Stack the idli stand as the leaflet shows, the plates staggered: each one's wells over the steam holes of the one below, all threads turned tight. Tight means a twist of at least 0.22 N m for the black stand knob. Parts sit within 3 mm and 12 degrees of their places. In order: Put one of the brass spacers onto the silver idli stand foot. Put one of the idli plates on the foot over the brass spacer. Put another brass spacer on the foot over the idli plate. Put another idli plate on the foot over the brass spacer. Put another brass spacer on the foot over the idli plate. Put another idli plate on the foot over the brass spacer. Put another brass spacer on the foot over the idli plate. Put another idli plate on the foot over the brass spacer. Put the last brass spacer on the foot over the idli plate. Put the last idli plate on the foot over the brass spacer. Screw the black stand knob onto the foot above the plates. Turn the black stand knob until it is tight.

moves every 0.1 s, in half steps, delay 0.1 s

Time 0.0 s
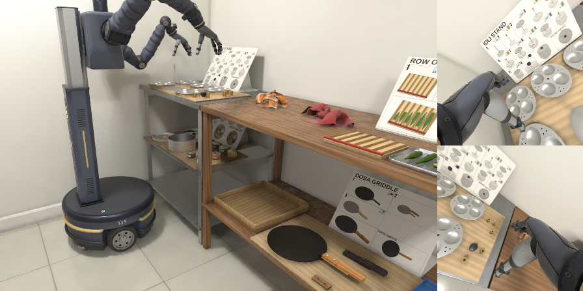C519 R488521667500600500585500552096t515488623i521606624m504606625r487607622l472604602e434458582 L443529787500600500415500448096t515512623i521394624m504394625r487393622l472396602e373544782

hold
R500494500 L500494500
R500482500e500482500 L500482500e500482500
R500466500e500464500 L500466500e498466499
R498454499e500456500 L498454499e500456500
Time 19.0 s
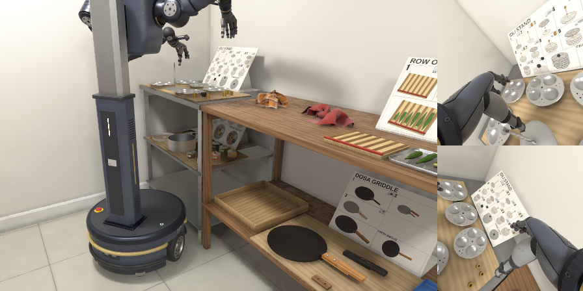C519 R513500715500600500533500594096t515488623i521606624m504606625r487607622l472604602e525437615 L449537751510595529468531410096t515512623i523395624m505394625r488450602l476440605e362531724

Ll501509465
Ll500500488
Lr500500495l501499495
Lr500500498
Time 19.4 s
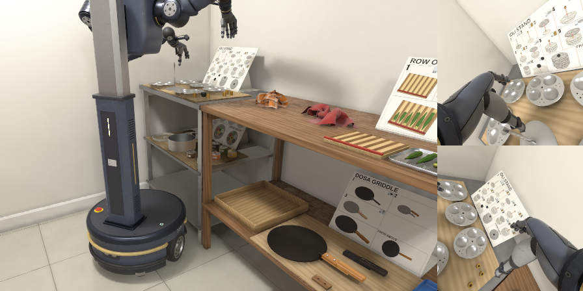C519 R513500715500600500533500594096t515488623i521606624m504606625r487607622l472604602e525437615 L449537751510595529468531410096t515512623i523394624m506394625r490461569l479462562e362531724

Ri501500500r500487501l500497502 Lr500500498
Ri502500500m501500500r500460494l502476507 Lr500500498
Ri502500500m502500500r502439468l506444494
Rm502500500r503450451l507439465 Lr500499499
Rr502477453l504463454
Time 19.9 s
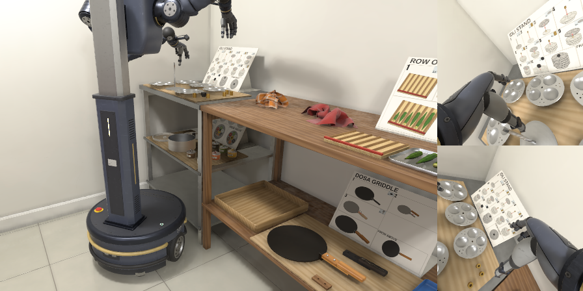C519 R513500715500600500533500594096t515488623i523605624m505606625r487564613l474575609e525437615 L449537751510595529468531410096t515512623i523394624m506394625r490461567l479461560e362531724

Rl501491465
Rr500500491l500500488
Rt500501501i501497501m500498500l501501495 Lt500498501i501503501m500502500
R504506489503498508500t500510501i500487501m500490500 L493498508t500490501i500513501m500510500
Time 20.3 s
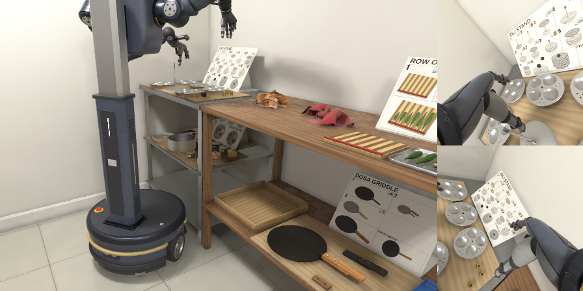C519 R513500715500600500533500594096t515488623i523606624m506606625r490540567l478538562e525437615 L449537751510595529468531410096t515512623i523394624m506394625r490460567l479461560e362531724

R513516473505498519500t500512501i500485501m500488500 L481498521t500489501i500515501m500512500
R512530468507496522500t500515501i500489500m500488500 L477498526t500486501i500511500m500512500
R509540478507496516500t500513500i500490500m500488500 L477498526500502500500t500488500i500510500m500512500
R506546485504498512500t500513500i500489500m500488500 L475498527t500488500i500511500m500512500
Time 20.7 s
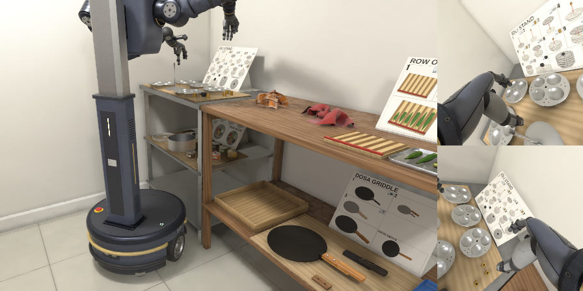C519 R514504711489599504532500595077t515500624i523591626m506594625r490540566l479539560e529450607 L445537754510595529468531410078t515500624i523409626m506406625r490460567l479461560e358531725

R504546489502498511500t500513500i500489500m500488500 L474498529t500488500i500511500m500512500
R505546487502498511500t500512500i500489500m500488500e509578476 L474498529t500489500i500511500m500512500
R506558485504498512500t500510500i500490500m500488500e501548481 L470496533t500490500i500512500m500512500
R505574487504498512500t500503500i500494500m500495500e496502488 L462494543500502500500t500491500i500513500m500512500
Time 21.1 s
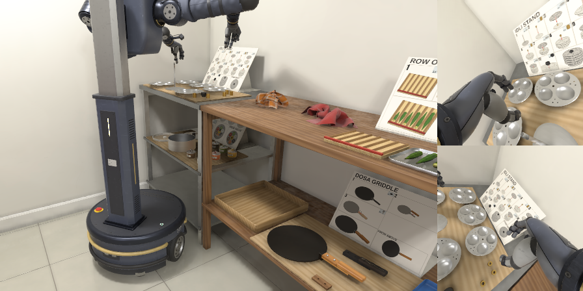C519 R515514708479598506530500595047t515516624i523577626m506579625r490540566l479539560e532467602 L440536761510595529467531410049t515485625i523423626m506421625r490460567l479461560e352530726

R505584487504498512500t500502500i500497500m500495500 L452494552t500491500i500506500m500510500
R502600488504498512500t500499500m500499500 L445496558500502500500t500491500i500504500m500505500
R504620489504498512500t500507499i500495499m500495499r500500499l500500499 L441496563t500496500m500503500e441482509
R506632490503498514500t500503500i500499500m500499500 L450496558500502500500t500500499i500502500
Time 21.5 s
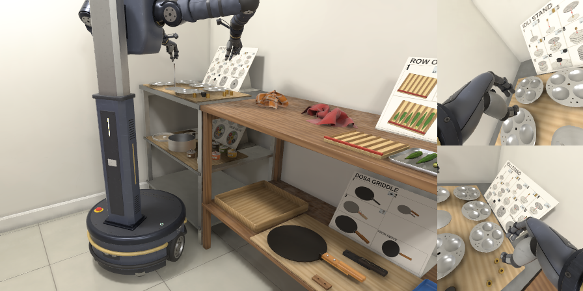C519 R516532706470595509528500596035t515521624i523571626m506571625r490540566l479539560e531468600 L430535772511595529466530411026t515474625i523434626m506434625r490460567l479461560e342528728

R508630490504498512500t500507499i500497499m500496499 L465496542t500495499i500504499m500504499r500500499l500500499
R505608491503500510500t500499500i500502500m500501500 L481498523t500498500i500501500m500501500l500500499
R502576494502500505500r500500501l500500501 L490498509l500500501
R501544498501500503500 Ll500500501
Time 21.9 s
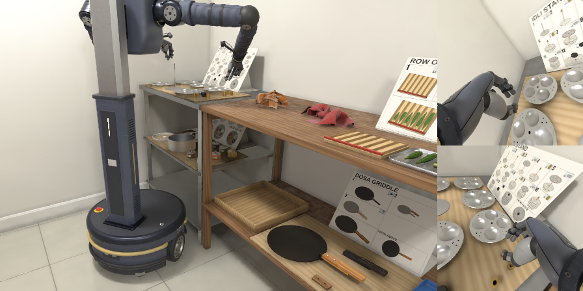C519 R517560704461591511527500596027t515526624i523568625m506568625r490540565l479539559e532484602 L422534781511595528465530411019t515470624i523437625m506437625r490460566l479461559e334525729

R501518498 Li500499500m500499500
R501504498
hold
hold
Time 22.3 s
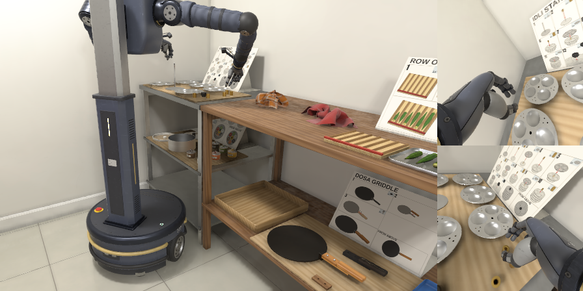C519 R517566703460591511527500596031t515524624i523570625m506570625r490540566l478539560e532488602 L421534781511595528465530411021t515471624i524435626m506435625r490460566l479461560e333525729

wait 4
R499498502
hold
hold
hold
R498522499
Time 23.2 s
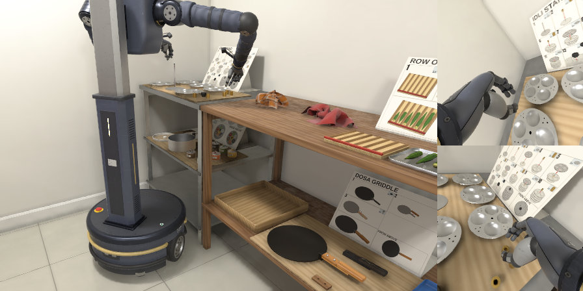C519 R517565703460591511527500596031t515524624i523570625m506570625r490540566l478539560e532488602 L421534781511595528465530411021t515471624i524435626m506435625r490460566l479461560e333525729

R498542499
R498546499
R500538500
R500522500
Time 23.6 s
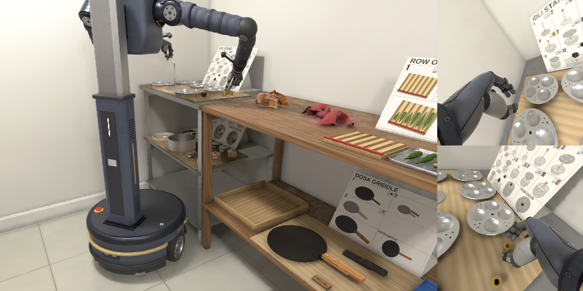C519 R516572703459591511527500596031t515524624i523570625m506570625r490540566l478539560e531494603 L421534781511595528465530411021t515471624i524435626m506435625r490460566l479461560e333525729

hold
hold
R500500500500498500500t500503500i500497500m500497500
Rt500507500i500493500m500493500
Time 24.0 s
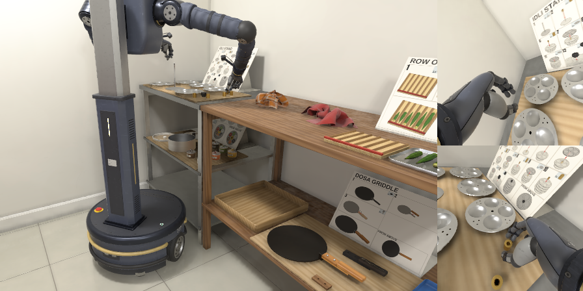C519 R516575703460591511527500596031t515524624i523570625m506570625r490540566l478539560e531497603 L421534781511595528465530411021t515471624i524435626m506435625r490460566l479461560e333525729

Rt501509498i500496499m500496499r500500499l501500499
Rt500501500i500498500m500498500r500500499
R498498499500502500500t500501501i500496501m500496501r500501500
Ri500498501m500497501r500500501
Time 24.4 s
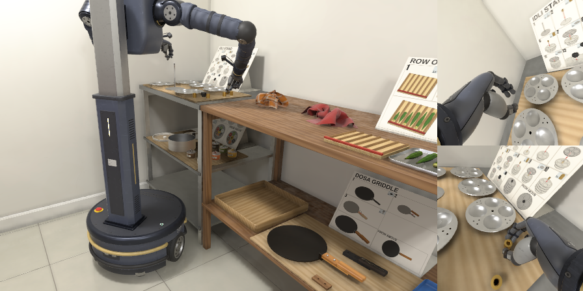C519 R516575703459591511526500597019t516531623i523565625m506565624r490540566l479539559e531497603 L421534781511595528465530411021t515471624i524435626m506435625r490460566l479461560e333525729

Rt500503501i500496500m500496500
R501498498t500507498i500495498m500496498r500500499
R501482498t501520493i499489496m500490495r500500497l500501498
R497462501t501514495i499492498m500493497l501500497
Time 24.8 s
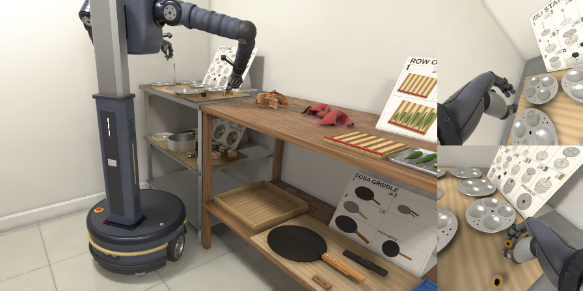C519 R516575703459591511527500596015t516531625i524561625m506562625r490540566l479539559e531496603 L421534781511595528465530411021t515471624i524435626m506435625r490460566l479461560e333525729

R483446511500496500500t501514495i499493498m500492497r500500497l501500497
R464438521500494500500t501516495i498492498m499491497r500500497l501500498
R437442536500490500500t501515495r500500497l500500498
R412450550500484500500t502514496r500500497l500500498 L500500500
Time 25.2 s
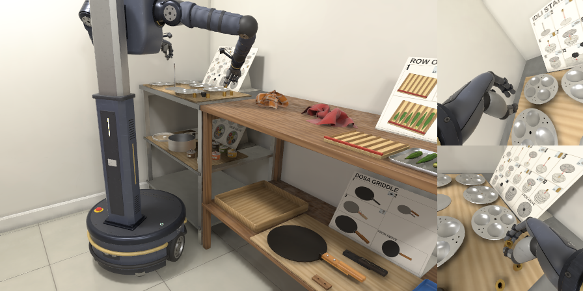C519 R512565705459591510524500597011t515534624i524559625m506561625r490540562l479539556e532491603 L421534781511595528465530411021t515471624i524435626m506435625r490460566l479461560e333525729

R401452556500482500500t502512496i499494498m500493497r500500497l500500498
R399450557500484500500t501510497i499495498m500494498l500501498
R399452557501484503500t501509497i500496498m500496498r500501497l500501498
R399452556502482501500t500508498i500496499
